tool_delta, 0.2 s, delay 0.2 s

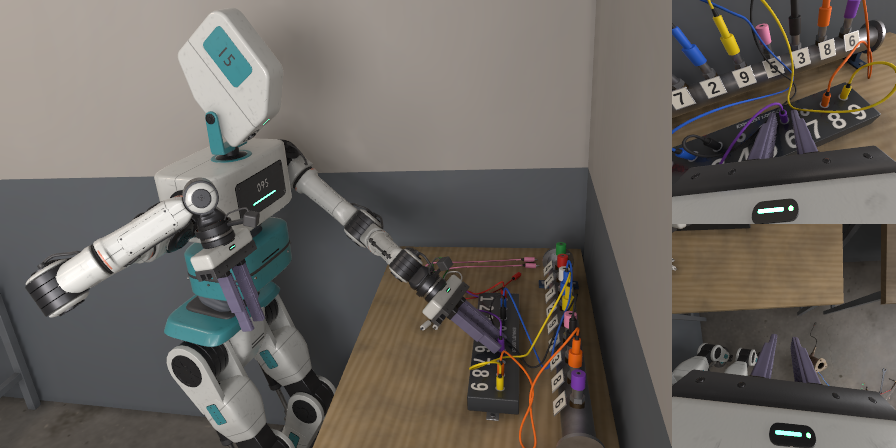R -230 610 1025, 22 97 -11, -45 0 -89, 27. L 266 803 1156, 69 59 -41, -52 0 -86, 27. Base. Camera 1659, -4 39 92, 99 11 0

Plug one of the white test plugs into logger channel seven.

R500500500 L494496471502497498500 B500500500
